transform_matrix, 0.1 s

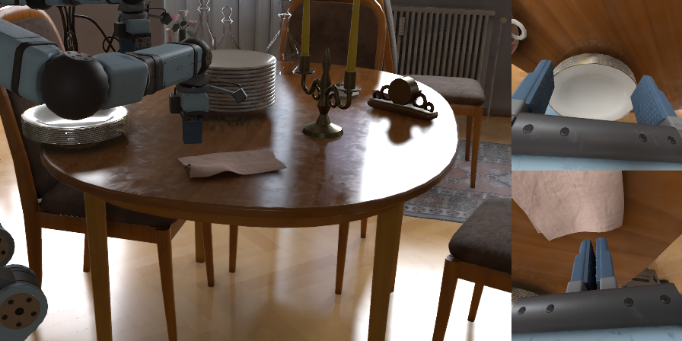R 550 -412 865, -1 3 -100, -32 -95 -3, 5. L 590 -8 958, 0 0 -100, 0 -100 0, 94. Camera -72 -1656 1315, 50 79 -35, 85 -53 2
right matrix: 0.948 -0.318 -0.008 0.550 -0.317 -0.948 0.029 -0.412 -0.017 -0.025 -1.000 0.865; gripper: 0.005
left matrix: 1.000 0.000 0.000 0.590 0.000 -1.000 -0.001 -0.008 0.000 0.001 -1.000 0.958; gripper: 0.094

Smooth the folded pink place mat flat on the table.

right matrix: 0.947 -0.323 0.003 0.558 -0.323 -0.946 0.032 -0.428 -0.007 -0.032 -0.999 0.833; gripper: 0.007
left matrix: 1.000 0.000 0.000 0.590 0.000 -1.000 0.000 -0.008 0.000 0.000 -1.000 0.958
